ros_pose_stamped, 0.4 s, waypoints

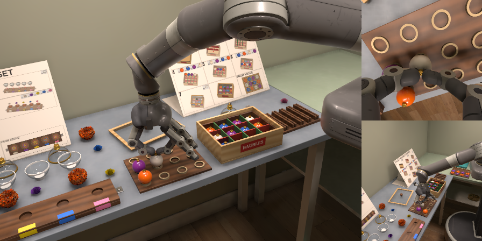R 540 363 857, 0 0 -100, -63 -78 0, 2, tips 0 -15 158, 30 112 167, 0 10 161, -30 114 166. Base. Camera -213 811 1455, 70 -51 -49, -62 -78 -7
pose: {position: {x: 0.5397, y: 0.3630, z: 0.8567}, orientation: {x: 0.943, y: -0.332, z: 0.000, w: 0.001}}
gripper: {position: 0.0020}
thumb: {thumb_x: 0.0000, thumb_y: -0.0150, thumb_z: 0.1582}
index: {index_x: 0.0303, index_y: 0.1118, index_z: 0.1669}
middle: {middle_x: 0.0000, middle_y: 0.0102, middle_z: 0.1606}
ring: {ring_x: -0.0303, ring_y: 0.1139, ring_z: 0.1658}
base: {forward: 0.0000, left: 0.0000, turn_left: 0.000}

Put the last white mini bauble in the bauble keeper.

pose: {position: {x: 0.5397, y: 0.3632, z: 0.8632}, orientation: {x: 0.943, y: -0.332, z: 0.000, w: 0.001}}
gripper: {position: 0.0000}
thumb: {thumb_x: 0.0000, thumb_y: -0.0117, thumb_z: 0.1564}
index: {index_x: 0.0303, index_y: 0.1049, index_z: 0.1713}
middle: {middle_x: 0.0000, middle_y: 0.0056, middle_z: 0.1576}
ring: {ring_x: -0.0303, ring_y: 0.1055, ring_z: 0.1707}
base: {forward: -0.0001, left: 0.0000, turn_left: 0.000}
